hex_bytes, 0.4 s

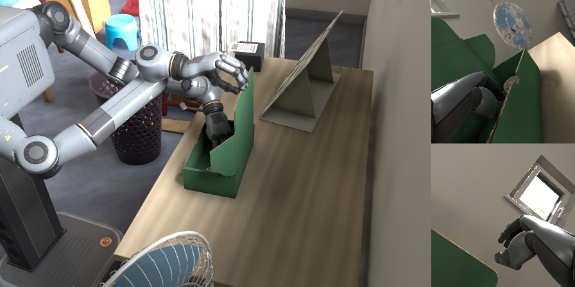R 48 569 897, 75 63 -21, 61 -78 -17, 20, tips 17 29 123, 25 65 124, 6 65 124, -14 65 121. L -3 894 996, 12 93 -34, -26 36 90, 0, tips 16 -49 120, 24 -53 125, 6 -53 124, -13 -52 121. Base. Camera 926, -1 64 76, 100 2 0

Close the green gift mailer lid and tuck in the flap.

8058C88D17E07E1806C9D800800800800800800800800800800800800800800800800800800FF0800800800800800800800800800800800800800800800
